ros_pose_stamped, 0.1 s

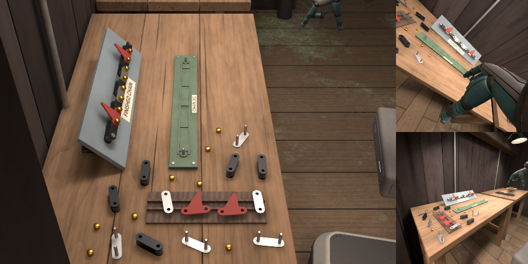R 372 -154 294, 0 0 -100, 100 0 0, 61, tips 13 -11 103, 13 89 104, 5 37 63. Base. Camera 486 1089 984, 14 -73 -67, -98 -19 0
pose: {position: {x: 0.3717, y: -0.1541, z: 0.2942}, orientation: {x: 0.707, y: 0.707, z: 0.001, w: 0.001}}
gripper: {position: 0.0606}
thumb: {thumb_x: 0.0127, thumb_y: -0.0106, thumb_z: 0.1032}
index: {index_x: 0.0130, index_y: 0.0888, index_z: 0.1039}
middle: {middle_x: 0.0049, middle_y: 0.0365, middle_z: 0.0629}
base: {forward: 0.0000, left: 0.0000, turn_left: 0.000}

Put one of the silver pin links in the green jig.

pose: {position: {x: 0.3706, y: -0.1543, z: 0.2948}, orientation: {x: 0.707, y: 0.707, z: 0.000, w: 0.001}}
gripper: {position: 0.0608}
thumb: {thumb_x: 0.0126, thumb_y: -0.0103, thumb_z: 0.1033}
index: {index_x: 0.0129, index_y: 0.0889, index_z: 0.1042}
middle: {middle_x: 0.0049, middle_y: 0.0365, middle_z: 0.0627}
base: {forward: 0.0196, left: 0.0028, turn_left: 0.015}
